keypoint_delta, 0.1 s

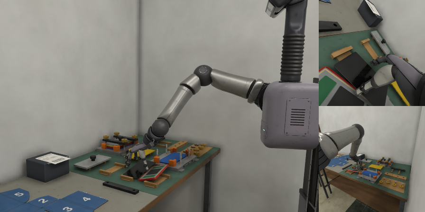R -85 432 1156, 0 100 0, -91 0 41, 79, tips 12 -7 104, 19 82 106, 6 86 105, -8 34 55. Base. Camera 1307, 0 15 99, 100 -2 0

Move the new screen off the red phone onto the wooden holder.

R501500499496501503504501499t501503501i500504499m500501500r500499500 B500500500
